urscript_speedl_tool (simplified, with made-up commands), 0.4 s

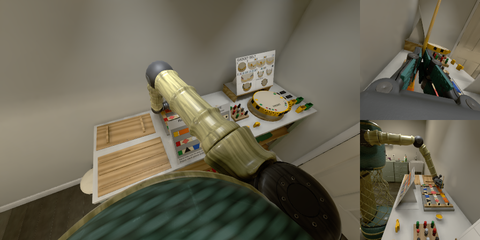R 35 691 801, 92 -6 38, 38 -1 -93, 7. Base. Head -27 50. Camera 820, 0 76 65, 100 0 0

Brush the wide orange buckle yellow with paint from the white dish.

speedl(in_tool([0.000, -0.035, -0.002, 0.00, 0.00, 0.00]), a=5)
rq_move(255)
set_base([0.000, 0.000, 0.000])
set_head([0.00, 0.00])
